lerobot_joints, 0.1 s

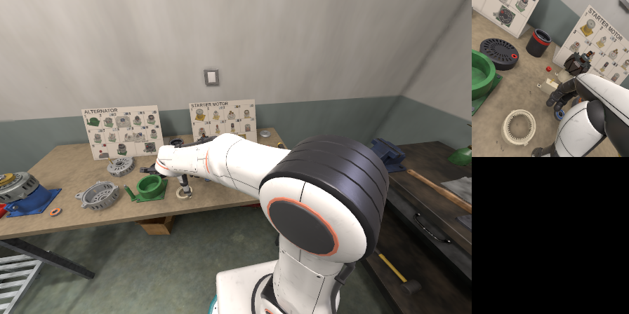R joints -38 3 118 -55 48 64, 531 264 78, -2 -1 -100, 99 -17 -1, 91, tips 21 10 176, 34 122 178, 9 123 178, -14 57 94, -30 55 85. Torso joints 430. Base. Camera 24 143 655, 74 -13 -66, -17 -98 0
{"j1.pos": -38.1, "j2.pos": 3.4, "j3.pos": 117.9, "j4.pos": -54.8, "j5.pos": 47.8, "j6.pos": 63.6, "grip.pos": 67, "thumb_x.pos": 21.0, "thumb_y.pos": 10.5, "thumb_z.pos": 176.4, "index_x.pos": 33.7, "index_y.pos": 122.0, "index_z.pos": 177.9, "middle_x.pos": 8.9, "middle_y.pos": 123.0, "middle_z.pos": 177.9, "ring_x.pos": -13.8, "ring_y.pos": 57.2, "ring_z.pos": 93.9, "little_x.pos": -30.3, "little_y.pos": 55.2, "little_z.pos": 84.7, "t1.pos": 430.0, "forward.pos": 0.0, "left.pos": 0.0, "turn_left.pos": 0.0}

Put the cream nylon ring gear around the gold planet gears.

{"j1.pos": -42.1, "j2.pos": 6.8, "j3.pos": 115.5, "j4.pos": -57.7, "j5.pos": 49.2, "j6.pos": 68.8, "grip.pos": 66, "thumb_x.pos": 21.1, "thumb_y.pos": 10.1, "thumb_z.pos": 176.4, "index_x.pos": 33.7, "index_y.pos": 122.0, "index_z.pos": 177.9, "middle_x.pos": 8.9, "middle_y.pos": 123.0, "middle_z.pos": 177.8, "ring_x.pos": -13.9, "ring_y.pos": 57.2, "ring_z.pos": 93.1, "little_x.pos": -29.9, "little_y.pos": 55.2, "little_z.pos": 84.8, "t1.pos": 430.0, "forward.pos": 0.0, "left.pos": 0.0, "turn_left.pos": 0.0}
